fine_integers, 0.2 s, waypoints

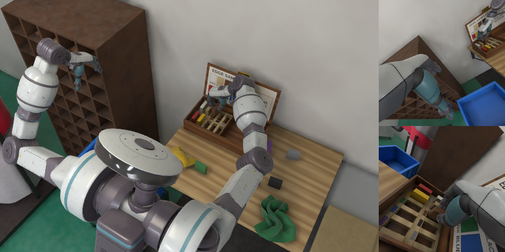R 877 159 93, 5 7 -100, 0 100 7, 13, tips 21 41 153, 29 74 154, 6 74 155. L 481 609 391, 0 0 -100, -100 0 0, 119, tips 21 14 152, 30 -130 154, 6 -130 154. Base. Camera -326 -427 1524, 54 34 -77, 52 -85 -1
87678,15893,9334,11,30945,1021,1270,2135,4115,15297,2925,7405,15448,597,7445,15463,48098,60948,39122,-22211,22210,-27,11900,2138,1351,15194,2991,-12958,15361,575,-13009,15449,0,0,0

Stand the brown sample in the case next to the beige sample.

87678,15893,9134,14,31027,1062,52,2317,5745,14777,2902,6306,15063,565,6883,15224,48148,61011,39117,-22225,22217,1,11900,2135,1351,15194,2991,-12957,15361,574,-13009,15449,2,21,-1
